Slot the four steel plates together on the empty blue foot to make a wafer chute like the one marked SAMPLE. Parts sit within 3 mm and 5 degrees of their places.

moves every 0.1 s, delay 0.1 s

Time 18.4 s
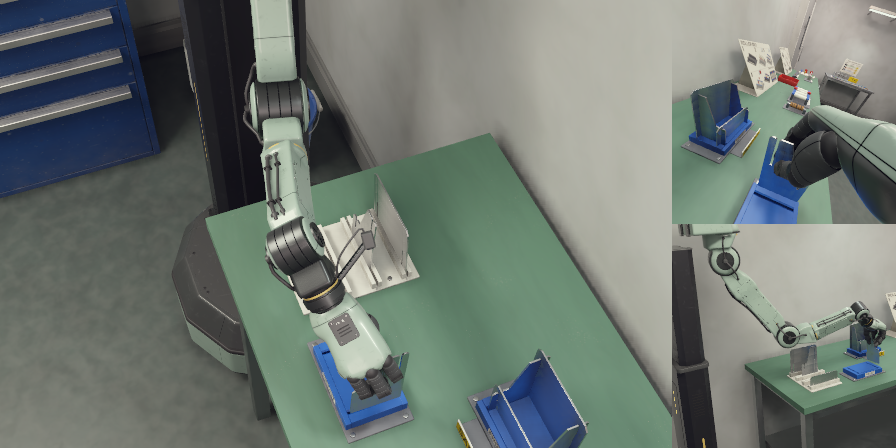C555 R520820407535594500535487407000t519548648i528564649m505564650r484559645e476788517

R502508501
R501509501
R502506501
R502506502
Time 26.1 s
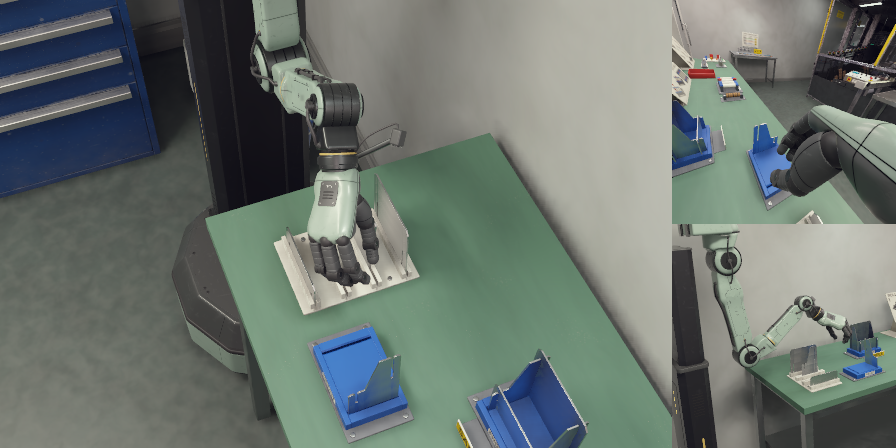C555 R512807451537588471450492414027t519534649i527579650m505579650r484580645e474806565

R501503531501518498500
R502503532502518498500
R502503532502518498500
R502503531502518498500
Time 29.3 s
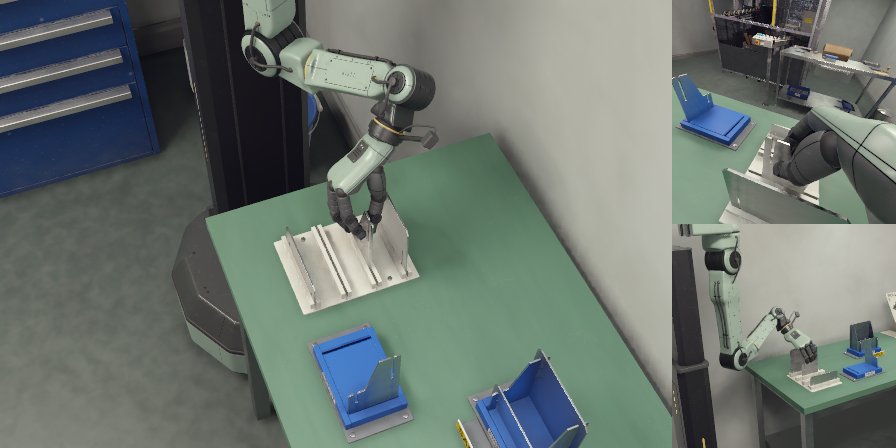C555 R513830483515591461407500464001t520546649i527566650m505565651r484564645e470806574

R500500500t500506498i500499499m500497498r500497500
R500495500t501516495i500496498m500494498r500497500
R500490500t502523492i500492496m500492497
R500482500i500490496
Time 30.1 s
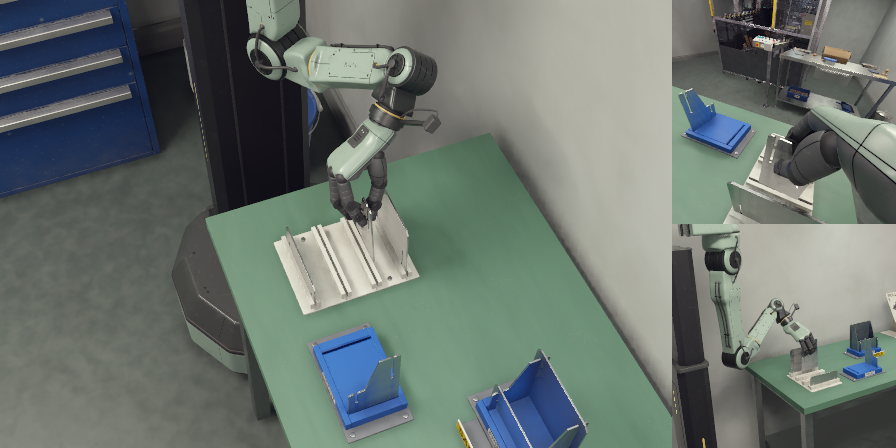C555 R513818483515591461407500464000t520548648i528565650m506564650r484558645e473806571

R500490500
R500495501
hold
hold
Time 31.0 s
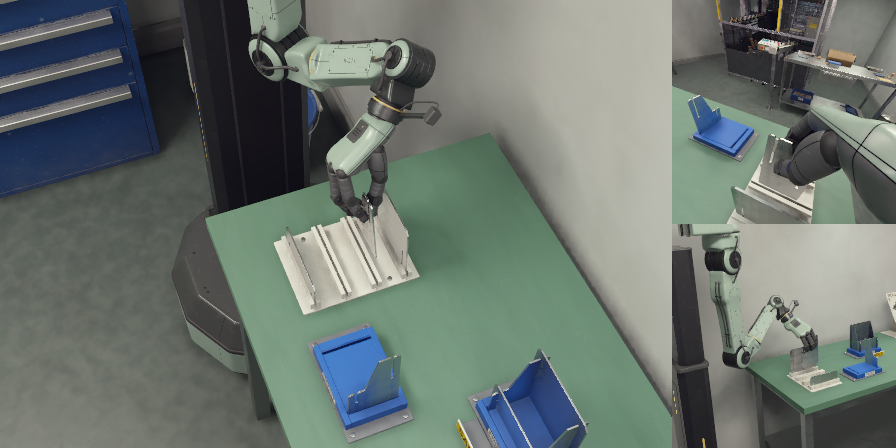C555 R513816481517590461409499458000t520548649i528565650m506564650r484558645e473806571

R497500482499483502500
R498499481499481502500
R498499480499481502500
R498500481499482502500
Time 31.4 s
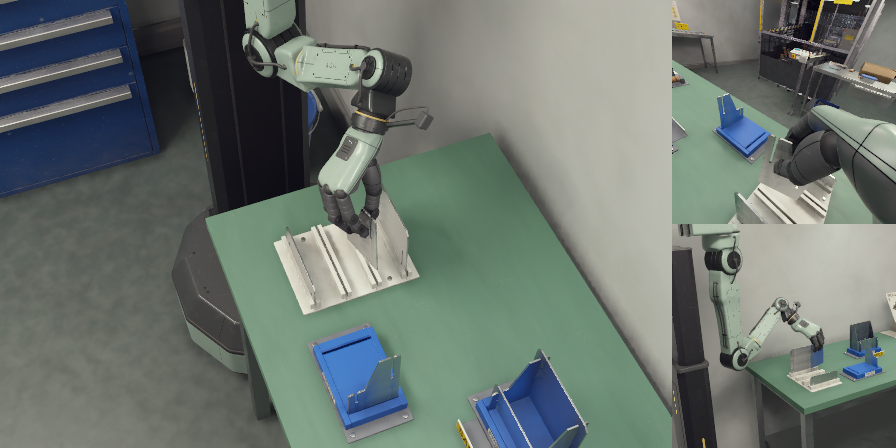C555 R512816474524591466424497436000t520548649i528565650m506564650r484558645e470806574

R497500481499482502500
R497499480499481502500
R498499480499481502500
R498500480499482502500
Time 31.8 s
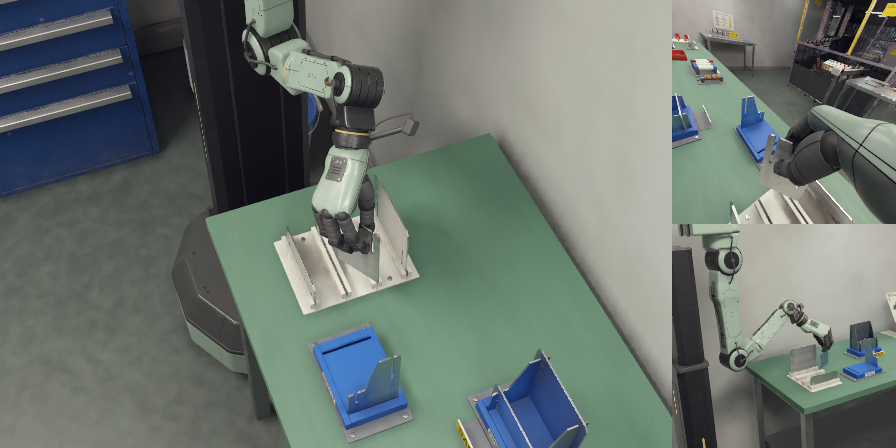C555 R511817464530592475448494415000t520548649i528565650m506564650r484558645e470806574

R498499480499482502500
R498499480499482502500
R498500480499482502500
R498499480499481502500
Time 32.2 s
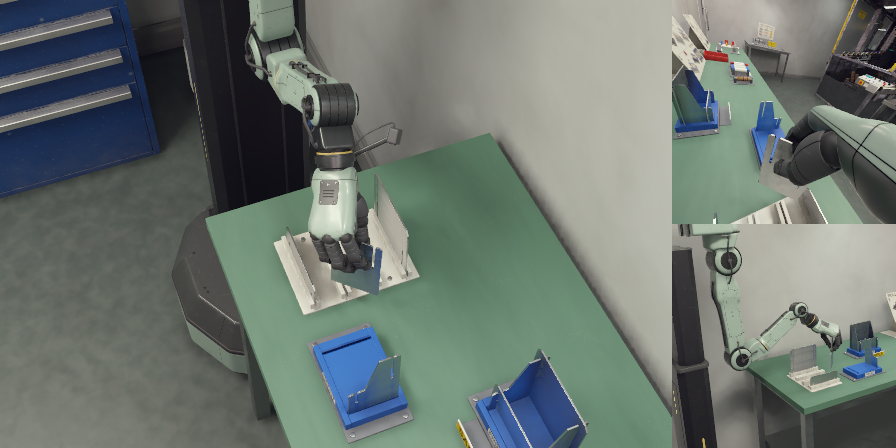C555 R511817457533593483470493405000t520548648i528565650m506564650r485558645e471806570

R498499480499481502500
R498499480499482502500
R498500480499482502500
R499500480499482502500t503519493i499489496m500491495
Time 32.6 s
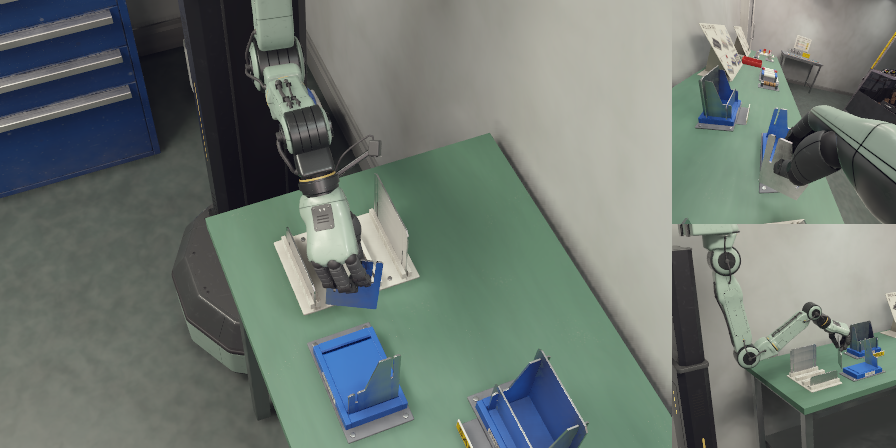C555 R510817448533594492499492400000t520548649i528565650m506564650r485558645e472805561

R499499480499482502500
R498499480500482502500
R498500481500483502500
R499499484499486501500
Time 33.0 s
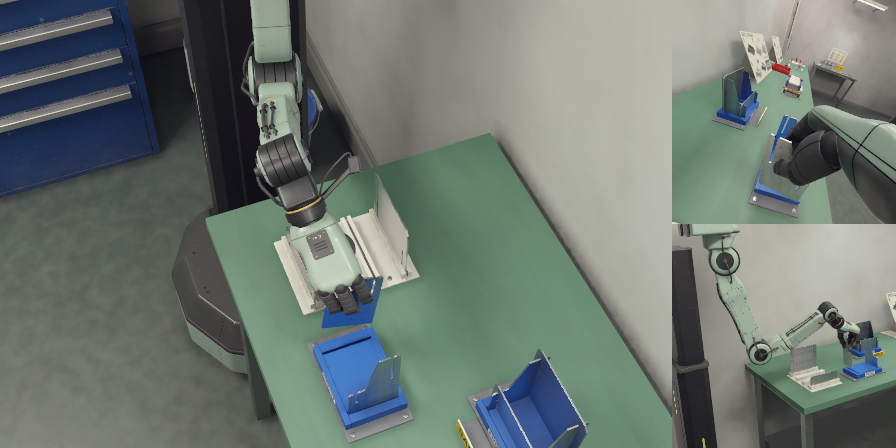C555 R509818440531595501527492404000t520548649i528565650m505564650r485558644e472803547

R499499488499489501500
R499499494500494501500
R500499498500498500500
hold
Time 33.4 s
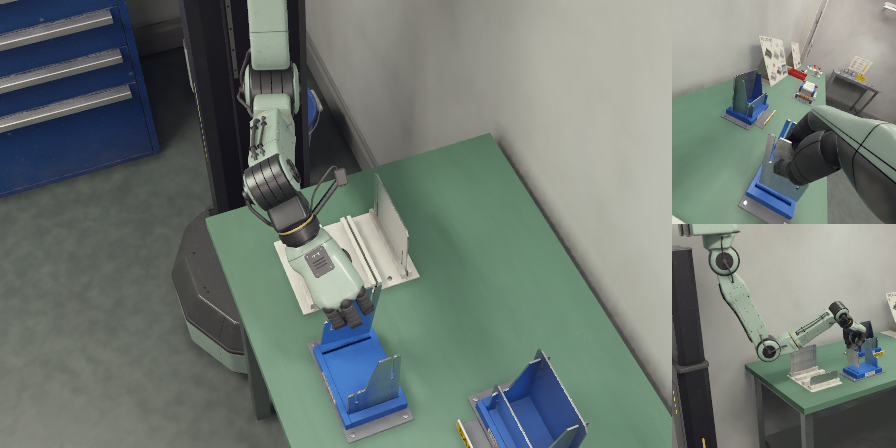C555 R509818436530595505540492409000t520548649i528565650m505564650r485558644e471800538

hold
R500499501
hold
hold
R499504501499499500500
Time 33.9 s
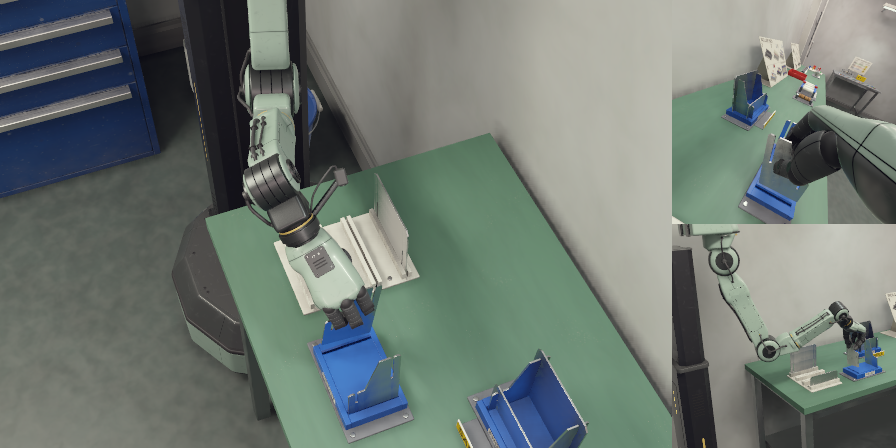C555 R509818436530595504540492409000t520548649i528565650m505564650r485558644e471800538

R499508501499499499500
R499509501499499499500
R499508500499499499500
R499509501
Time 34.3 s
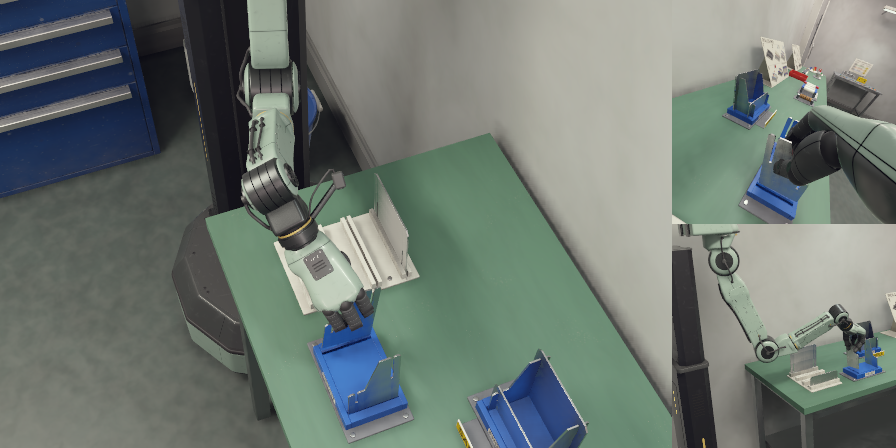C555 R509821436531595504541490410000t520548649i528565650m505564650r485558644e470800540

R500509501
R502506501t502518493i499488495
R503504501500500499500
R497503499501500495500
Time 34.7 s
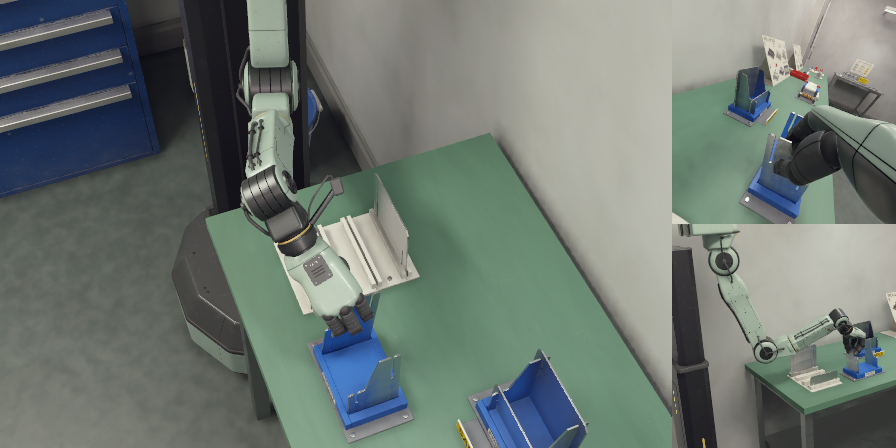C555 R509825436531595504542490410000t520548649i528565650m505564650r485558644e470801541

R492503497503500492500
R493501497
R497500499501500498500
hold
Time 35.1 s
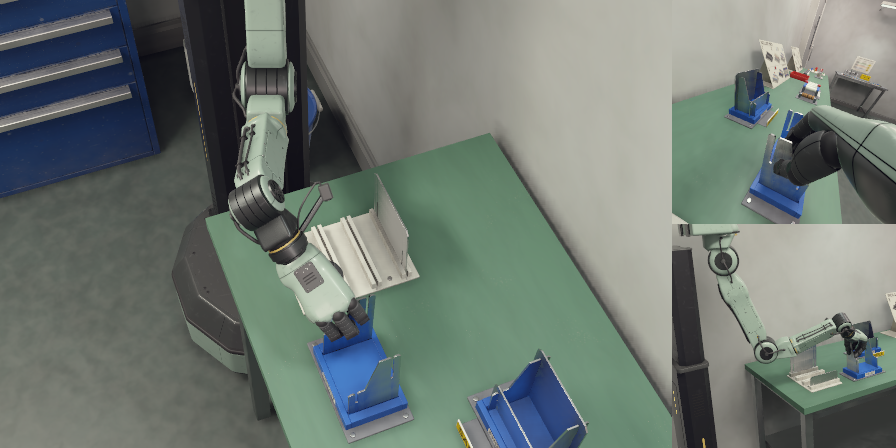C555 R508826435539592506541489409000t520548649i527565650m505564650r485557644e469800540

hold
R500499501
hold
hold
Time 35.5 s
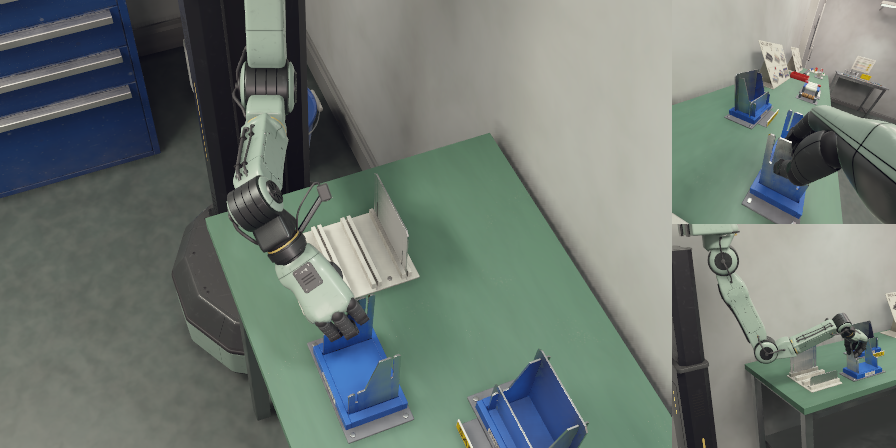C555 R508826436539592506541489409000t520548649i527565650m505564650r485557644e469800540

hold
R500503500
R499507499
R499508500
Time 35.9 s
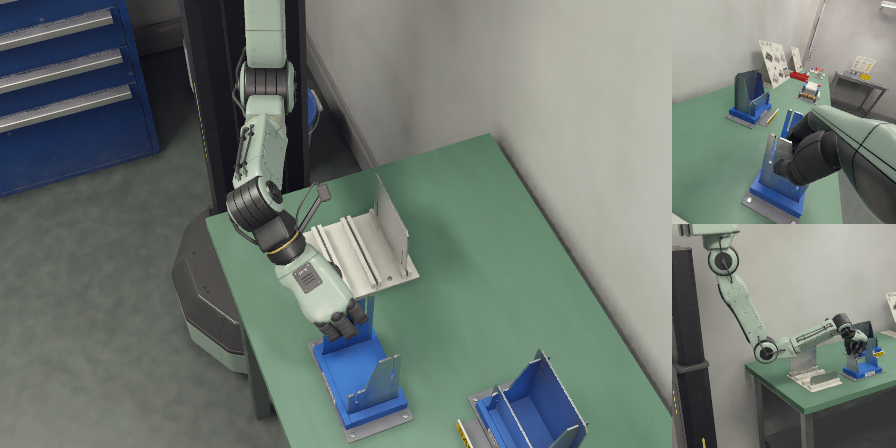C555 R508827435539592506541489409000t520548649i527565650m505564650r485557644e469800541

R499506501
R498502503
R498502505t501514495i499491496m501493496
Rt500505499i500497499m500498499
